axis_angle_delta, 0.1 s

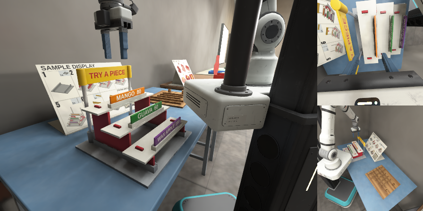R 77 465 1103, 0 0 -100, -63 -77 0, 60. Base. Camera -419 397 1100, 94 -13 -32, -14 -99 1

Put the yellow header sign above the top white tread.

done
